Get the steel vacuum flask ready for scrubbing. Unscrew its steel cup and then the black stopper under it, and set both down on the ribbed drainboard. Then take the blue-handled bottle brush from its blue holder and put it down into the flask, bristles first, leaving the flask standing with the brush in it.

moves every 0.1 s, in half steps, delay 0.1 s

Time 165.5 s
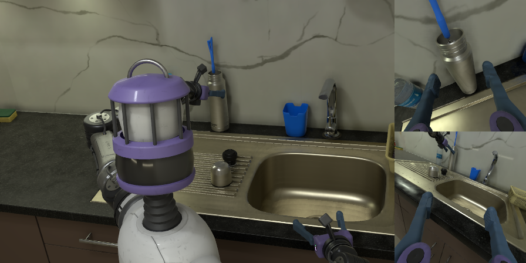C529 R549742556484509598599500517100e542765428 L484719717544544578587500451084e401699617

L461440424495510502500
L467448434497508501500e459538474
L475462450499506502500
L487478472499506502500
L494492488
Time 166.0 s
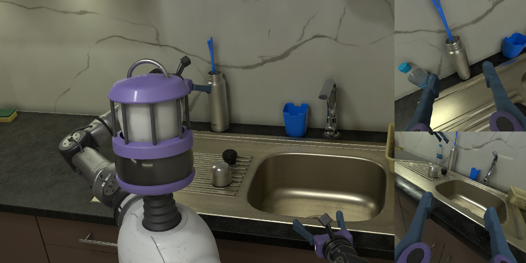C529 R549742556484509598599500517100e542765428 L475705700548546574584500445084e390707611

hold
hold
hold
hold
hold
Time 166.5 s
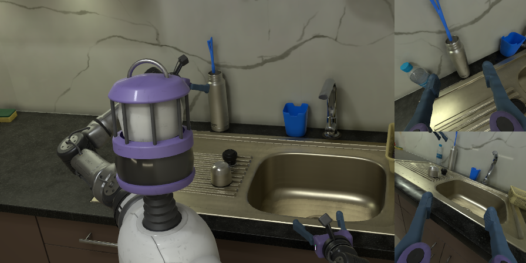C529 R549742556484509598599500516100e542765428 L475705700549547574583500444084e390708611

hold
hold
hold
hold
hold
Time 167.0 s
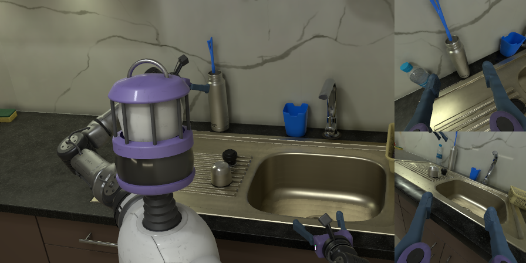C529 R549742556484509598599500516100e542765428 L475705700549547574583500444084e390708611

done
